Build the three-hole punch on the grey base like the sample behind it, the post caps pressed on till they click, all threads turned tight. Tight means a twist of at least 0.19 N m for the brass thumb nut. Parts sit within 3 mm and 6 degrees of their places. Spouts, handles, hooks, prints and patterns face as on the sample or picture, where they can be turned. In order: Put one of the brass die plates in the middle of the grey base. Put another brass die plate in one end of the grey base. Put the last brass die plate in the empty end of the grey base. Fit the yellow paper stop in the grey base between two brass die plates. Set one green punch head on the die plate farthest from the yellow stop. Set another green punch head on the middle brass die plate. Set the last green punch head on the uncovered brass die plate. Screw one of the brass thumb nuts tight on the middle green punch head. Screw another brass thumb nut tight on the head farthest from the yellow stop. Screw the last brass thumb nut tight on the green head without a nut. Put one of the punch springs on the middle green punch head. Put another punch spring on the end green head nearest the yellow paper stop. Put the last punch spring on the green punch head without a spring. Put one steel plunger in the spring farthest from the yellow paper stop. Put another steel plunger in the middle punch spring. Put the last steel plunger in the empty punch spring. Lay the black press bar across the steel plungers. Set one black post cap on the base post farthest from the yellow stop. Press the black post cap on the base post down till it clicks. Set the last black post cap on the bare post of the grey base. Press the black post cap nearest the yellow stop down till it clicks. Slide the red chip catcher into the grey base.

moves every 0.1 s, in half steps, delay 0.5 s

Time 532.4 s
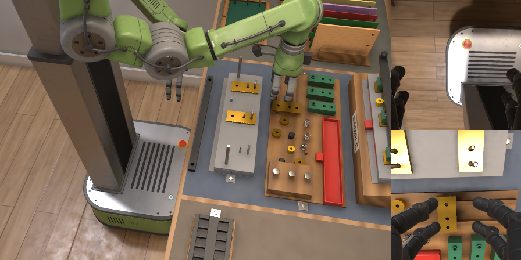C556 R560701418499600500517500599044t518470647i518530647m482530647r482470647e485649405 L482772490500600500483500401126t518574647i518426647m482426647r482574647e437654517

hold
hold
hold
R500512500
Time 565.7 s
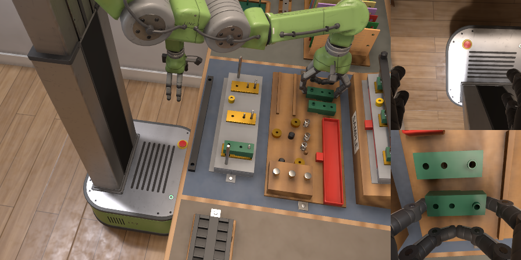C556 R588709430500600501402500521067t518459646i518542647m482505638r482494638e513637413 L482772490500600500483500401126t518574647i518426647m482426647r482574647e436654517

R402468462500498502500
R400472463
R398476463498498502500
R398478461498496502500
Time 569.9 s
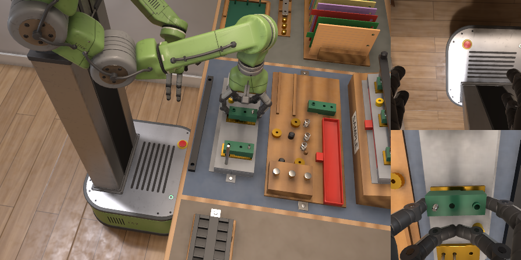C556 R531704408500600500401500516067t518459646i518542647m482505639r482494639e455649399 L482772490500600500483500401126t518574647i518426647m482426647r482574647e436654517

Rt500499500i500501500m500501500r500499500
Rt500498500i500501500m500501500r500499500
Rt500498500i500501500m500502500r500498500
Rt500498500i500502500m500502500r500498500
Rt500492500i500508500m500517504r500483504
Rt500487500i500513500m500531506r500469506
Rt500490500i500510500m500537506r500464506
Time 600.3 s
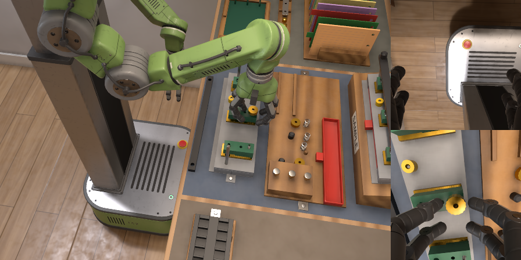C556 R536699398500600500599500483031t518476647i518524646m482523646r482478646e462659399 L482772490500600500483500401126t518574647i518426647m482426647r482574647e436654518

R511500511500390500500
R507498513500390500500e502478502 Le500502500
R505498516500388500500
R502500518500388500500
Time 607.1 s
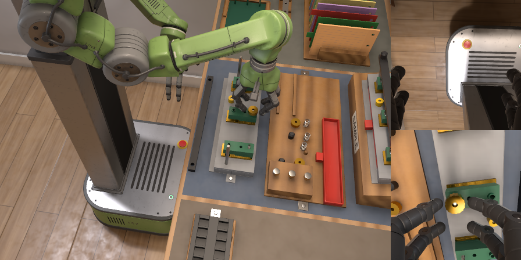C556 R537699407499600500400499507030t518477646i518523646m482522646r482478646e461648400 L482772490500600500483500401126t518574647i518426647m482426647r482574647e436654518

R510500501500562500500t500514494i500479491m500480491r500520491
R514500501500590500500t500523488i500467482m500468482r500531482
R516498499500606500500i500469484m500474485r500526486
R516498495500612500500t501521490i500470485m500482490r500518491
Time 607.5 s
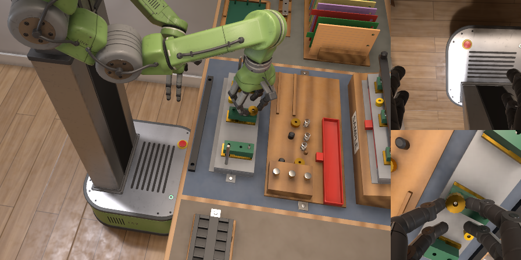C556 R535699407499600501408500461022t518481647i518519647m482517646r482483646e459646399 L482772490500600500483500401126t518574647i518426647m482426647r482574647e436654518

R513498493500612500500t501520492i500471487m500484492r500516493
R511498489498612500500t501519492i500472488
R509498487498612500500t500518492i500473488m500485493r500515493
R507498485500612500500t500517493i500476489m500487494r500512494
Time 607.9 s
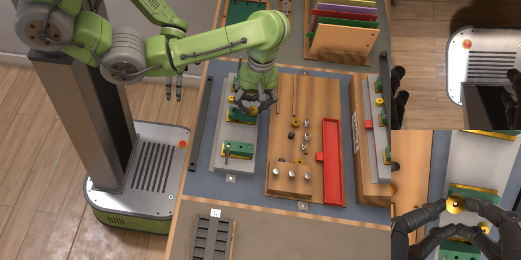C556 R537699407500600501401499517018t518483646i518517645m482505641r482494641e462648400 L482772490500600500483500401126t518574647i518426647m482426647r482574647e436654518

R505498484500612500500t500515494i500478491m500489495r500510495
R500498482500612500500t500514495i500480492m500491496r500508496
R496500482500610500500t500513495i500482493m500492497r500507497e500510498
R493500485500610500500t500512495i500483493m500494497r500506497e496508498
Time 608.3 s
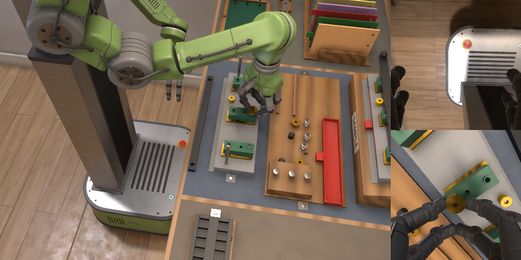C556 R540699405500600500443500582018t518483646i518517646m482505642r482495642e465652400 L482772490500600500483500401126t518574647i518426647m482426647r482574647e436654518

R491500485500610500500t501511496i500484494m500495498r500505498
R487500487500612500500i500485494m500496498r500504498
R485498489500612500500t501510497i500486495r500503499
R483500493500610502500i500487495m500497499
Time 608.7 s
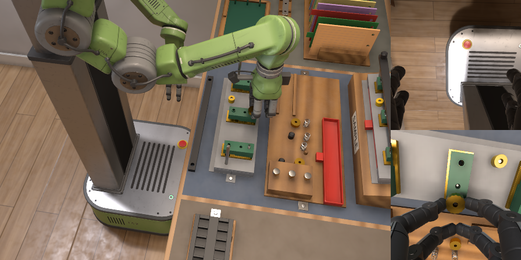C556 R541699402501600500520500598019t518482646i518517646m482506643r482494642e466655399 L482772490500600500483500401126t518574647i518426647m482426647r482574647e436654518

R482500496500612502500t500509497r500503499
R482500500500612500500i500488495m500498499r500502499
R484500501500596500500t500505498i500493497m500499499r500501499
R488498503500564500500t500501500i500499500m500499500r500501500
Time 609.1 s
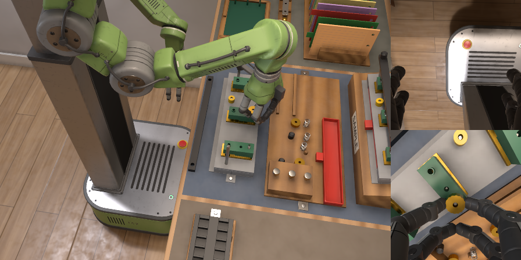C556 R539699399501600500584499555019t518482646i518517646m482506643r482493643e464658399 L482772490500600500483500401126t518574647i518426647m482426647r482574647e436655518

R494500503500534500500t500499500i500501500m500501500r500499500
R498500502500514500500t500498500m500501500r500498500
Rt500497500i500501500m500502500r500498500
Rt500497500i500502500m500503500r500497500
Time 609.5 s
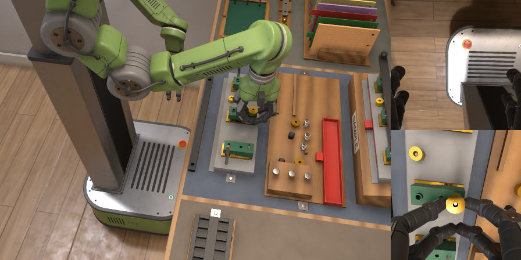C556 R535699398500600500598500482019t518482647i518518646m482506643r482493643e462661399 L482772490500600500483500401126t518574647i518426647m482426647r482574647e436655518

Rt500495500i500505500m500511502r500490502
Rt500497500i500505500m500512503r500488503
Ri500502500m500512503r500489503
R500500498500490500500r500493502
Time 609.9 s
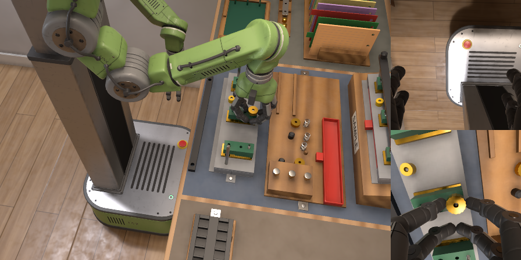C556 R535699399500600500594500466024t518480647i518520647m482508643r482491643e462661399 L482772490500600500483500401126t518574647i518426647m482426647r482574647e436655518

R504500498500466500500m500504501r500496501
R510498499500438500500m500502500
R514498499500412500500m500502500
R514500501500394500500
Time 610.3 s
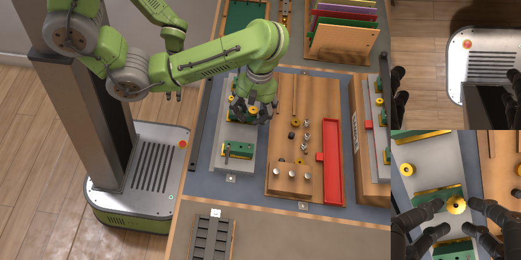C556 R535699399500600500594500467032t518476647i518524647m482519646r482481646e462661399 L482772490500600500483500401126t518574647i518426647m482426647r482574647e436655518

R514500505500390500500
R515500509500388500500e508480501 Le500502500
R513498511500390500500e508480501
R509498511500390500500e504482502 Le502500498
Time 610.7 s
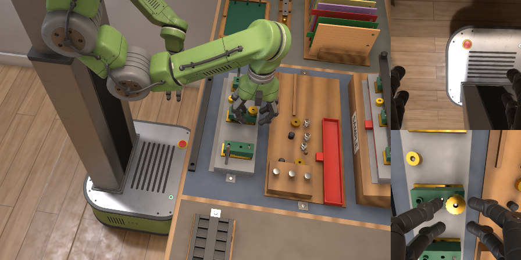C556 R537699398500600500600500506031t518476647i518524647m482523647r482477647e463660399 L482772490500600500483500401126t518574647i518426647m482426647r482574647e436655518

R507500513500388498500e502484502 Le500500496
R503500516502388498500
R500500518500388500500
R497498516500390500500
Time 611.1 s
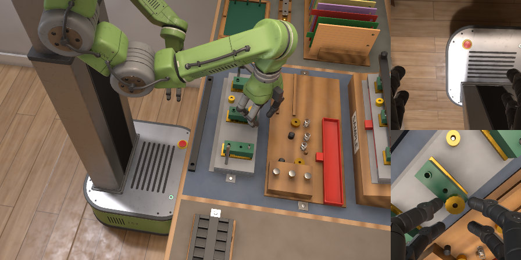C556 R540699400500600500566500575031t518476647i518524647m482524647r482477647e465656399 L482772490500600500483500401126t518574647i518426647m482426647r482574647e436654518

R493500517500390500500
R491498515500390500500
R489500511500388500500
R487498509502388500500
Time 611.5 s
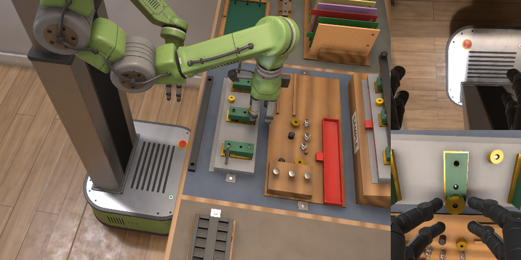C556 R541699403500600500491500600031t518476647i518524647m482524647r482477647e466653399 L482772490500600500483500401126t518574647i518426647m482426647r482574647e436654518

R485500507500390500500
R482500504500390500500t500505500i500496500m500496500r500505500
R482500500500388500500t500506500i500495500m500495500
R484498497500402500500t500506500i500495500m500495500r500505500
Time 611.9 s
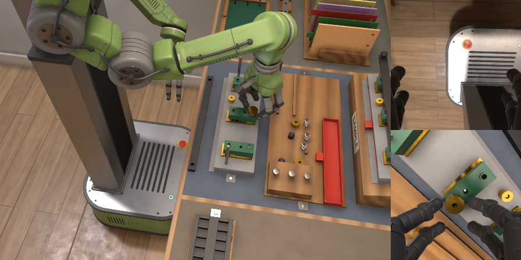C556 R539699406500600500423500564031t518476647i518524647m482524647r482477647e464650400 L482772490500600500483500401126t518574647i518426647m482426647r482574647e436654518

R490500499500432500500t500505500i500495500m500495500r500505500
R496500498502472500500t500503499i500497499m500497499r500503499
R502500500502520500500t500510496i500488495m500488495r500512495
R508500501500560500500t500516493i500478490m500480491r500520491
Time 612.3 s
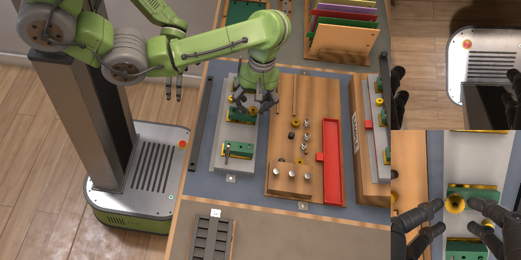C556 R536699407499600500401499489025t518480647i518521647m482521647r482480647e460647400 L482772490500600500483500401126t518574647i518426647m482426647r482574647e436654518

R514500501498588500500t500517492r500519491
R516498499500604500500t500517493i500478491m500487495r500513495e516510501
R516498497500612500500t500516494i500479492m500491497r500509497e516508501
R513498493500612500500t500515494i500480492m500492497r500508497
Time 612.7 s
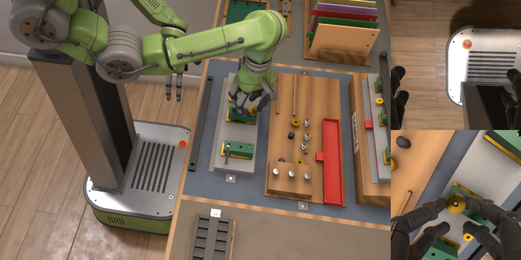C556 R535699407499600501406500466021t518482647i518518646m482515645r482486645e459646399 L482772490500600500483500401126t518574647i518426647m482426647r482574647e436654518

R511498489500612500500t500514495i500481493m500493497r500507497
R511498487500612500500t501513496i500483494m500495498r500505498
R507498485500612500500t501511496i500485495m500497499r500503499
R505500484500612500500t501510496i500487495m500499499r500502499
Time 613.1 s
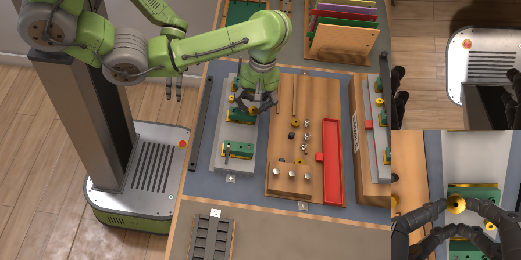C556 R538699407500600501406499534018t518483646i518517646m482506642r482495642e462649400 L482772490500600500483500401126t518574647i518426647m482426647r482574647e436655518

R501500484500612500500t500508497i500489496m500501500r500499500
R497498484500610500500t500507498i500491498m500503501r500497501
R495498484500612500500i500492498
R491500485500612500500i500491497
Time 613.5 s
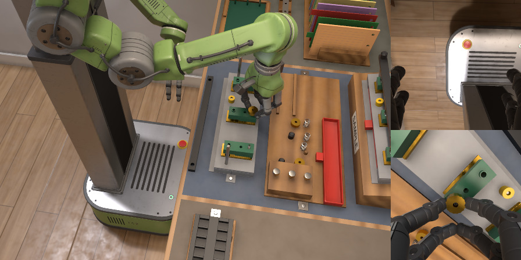C556 R541699404500600501459500591019t518483647i518518646m482507643r482494643e465652400 L482772490500600500483500401126t518574647i518426647m482426647r482574647e435655518

R489500487500612502500t500507497i500492497
R487500489500610502500t500506498m500502501r500498501
R485500493500612500500t500505498i500493498
R482500496500612500500t500506498
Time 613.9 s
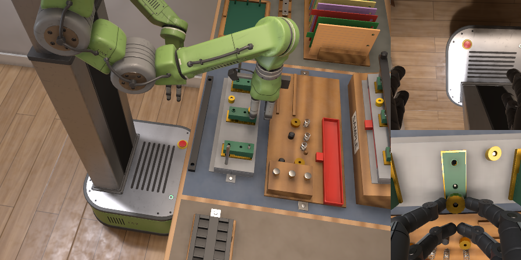C556 R541699401501600500537499593020t518482647i518518647m482509644r482492644e465655399 L482772490500600500483500401126t518574647i518426647m482426647r482574647e435655518

R482498500500610500500i500492498
R484500501500598500500t500504499i500495499
R490500501500568500500t500501500i500499500
R494500501500538500500t500499500i500500499
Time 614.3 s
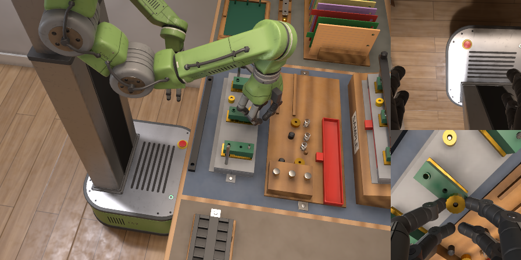C556 R538699398500600500592500539020t518482647i518518646m482511644r482491644e464659399 L482772490500600500483500401126t518574647i518426647m482426647r482574647e435655518

Rt500498500i500501500m500502500r500498500
Rt500498500i500502500m500503500r500497500
Rt500497500i500503500m500504500r500496500
Rt500495500i500506500m500508501r500491501
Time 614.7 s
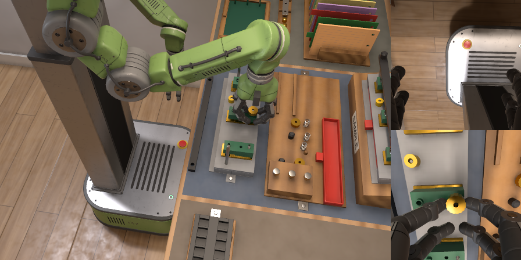C556 R535699398501600500596499473021t518482647i518519647m482511645r482490645e462661399 L482772490500600500483500401126t518574647i518426647m482426647r482574647e435655518

Rt501497499i500504499m500508501r500490501
Ri500501499m500507501
R500498500500490500500i500499500m500505501r500495501
R504498500500466500500r500497501
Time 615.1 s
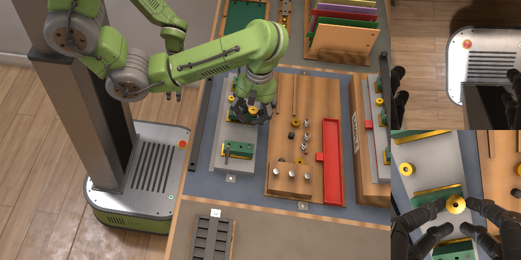C556 R535699398500600500594499467025t518479647i518521647m482514645r482488645e462662399 L482772490500600500483500401126t518574647i518426647m482426647r482574647e435655518

R510500499500438500500m500502501
R514500499500412500500e508482499 Le500502500
R516500501500396500500
R514500505500390500500
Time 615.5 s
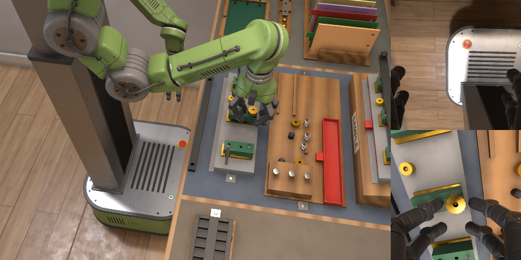C556 R535699398500600500595499469031t519477647i518524646m482521646r482478646e462661399 L482772490500600500483500401126t518574647i518426647m482426647r482574647e435655518

R513500509500388500500
R511498511500388500500
R509498513500390500500
R507498513500390498500
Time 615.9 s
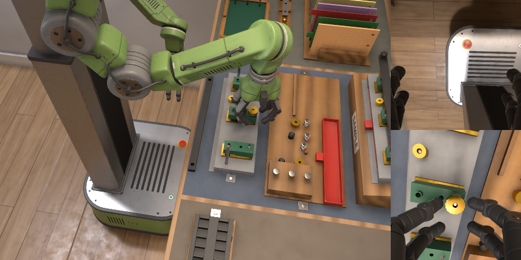C556 R538699398500600500597500526031t519477646i518523647m482523647r482477647e464658399 L482772490500600500483500401126t518574647i518426647m482426647r482574647e435655518

R505500516500388498500
R501500516500390500500
R497500516500390500500
R493500515500388500500
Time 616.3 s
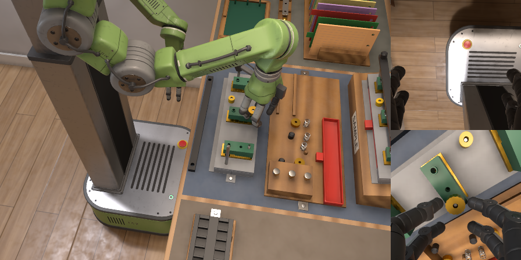C556 R540699401500600500549500587031t519477646i518523647m482523647r482477647e466656399 L482772490500600500483500401126t518574647i518426647m482426647r482574647e435655518

R489500515500388500500e488478501 Le500502500
R487498513500390500500
R485498511500390500500
R485500507500388500500
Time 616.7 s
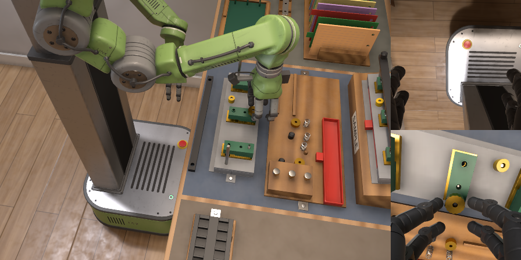C556 R541699404500600500472500596031t519477646i518523647m482523647r482477647e466653400 L482772490500600500483500401126t518574647i518426647m482426647r482574647e435655518

R484500503500388500500t500504500i500495500m500495500r500504500
R484498499500388500500t500505500r500505500
R484500497502402500500i500495500m500495500
R490500497502432500500t500505500i500495500m500495500r500505500
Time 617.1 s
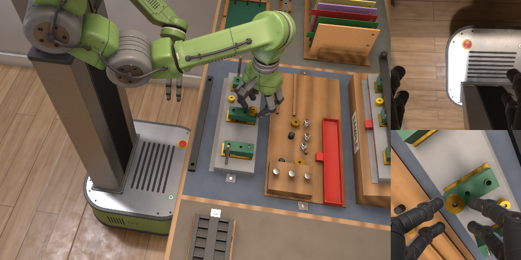C556 R538699407500600500412500547031t519477646i518523647m482523647r482477647e463649400 L482772490500600500483500401126t518574647i518426647m482426647r482574647e435655518

R496500498500474500500t500508497i500487496m500488496r500512496
R502500500500520500500t500518492i500473487m500474488r500526488
R508500501500558500500t500524488i500465480m500469482r500531482
R514500501500588500500t500520491i500471485m500481490r500519490
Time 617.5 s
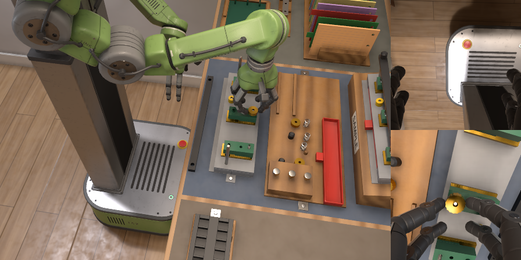C556 R535699407500600500404500472023t519481647i518519647m482519647r482481647e459646399 L482772490500600500483500401126t518574647i518426647m482426647r482574647e435655518

R516498499500604500500i500472487m500485493r500514493
R516498497500612500500t500518492i500474488m500487494r500512494
R515498493500612500500t500517493i500475489m500488495r500511495
R513498489500612500500t500516494i500477490m500490495r500510496
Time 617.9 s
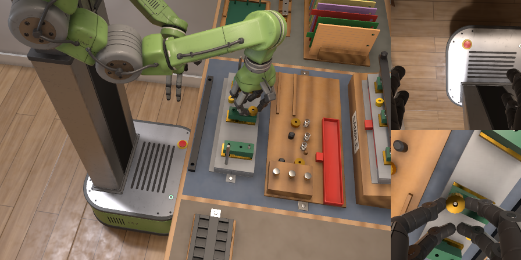C556 R535699407500600501402500478018t519483646i518517646m482505642r482495641e460647399 L482772490500600500483500401126t518574647i518426647m482426647r482574647e435655518

R511498487500612500500t500515494i500478491m500491496r500509496
R507498485500612500500i500479491m500492496r500508496
R505498484500612500500t500514495i500480492m500493497r500507497
R501500484500610500500t500513496i500481493m500494498r500506498
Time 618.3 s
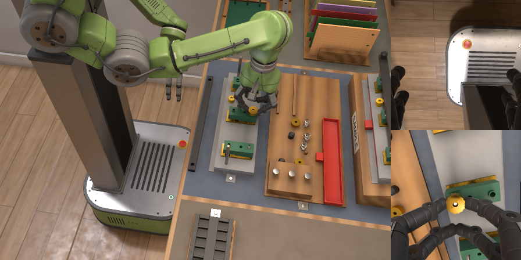C556 R539700406500600501415500552018t518483646i518517646m482505642r482494642e463650400 L482772490500600500483500401126t518574647i518426647m482426647r482574647e435655518

R499500484500610502500t500512496i500482493m500495498r500505498
R495498484500612502500t500511496i500483494m500496498r500504498
R491500485500612500500t500510496i500486495m500498499r500502499
R489500487500612500500t500509497i500487496m500499500r500501500
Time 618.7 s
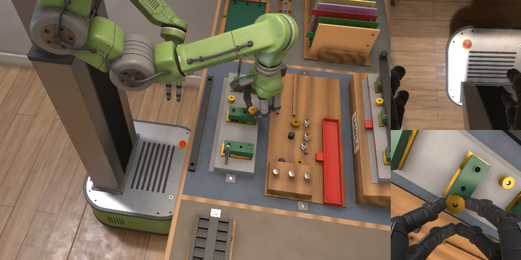C556 R541699404501600501478500598018t518483646i518517646m482505642r482494642e465654399 L482772490500600500483500401126t518574647i518426647m482426647r482574647e435655518

R485500489500612500500t501508497i500488496m500501500r500500501e492508499
R483498491500612500500i500489496e490506499
R484500495500612500500t501507497m500501500r500499500
R482500498500610500500t500507498i499490497
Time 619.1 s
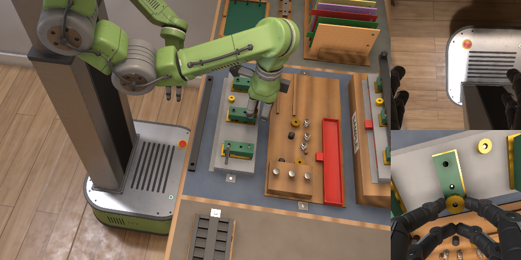C556 R540699400501600500554500584019t518482647i518517647m482506643r482493643e465657399 L482772490500600500483500401126t518574647i518426647m482426647r482574647e435655518

R484498501500598500500t500504499i500494498
R488500503500568500500t500501500i500499500r500501500
R494500503500538500500t500499500i500501500m500501500r500500501
Rt500498500i500501500m500502500r500499501
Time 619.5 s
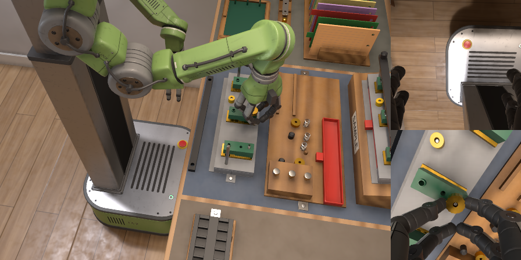C556 R537699398501600500598499519019t519482647i518518647m482508643r482492644e463659399 L482772490500600500483500401126t518574647i518426647m482426647r482574647e435655518

Ri500502499m500503500r500497500
Rt500497500i500502500m500503500r500497500
Rt500495500i500505500m500510502r500490501
Rt500497500i500504500m500511503r500489502
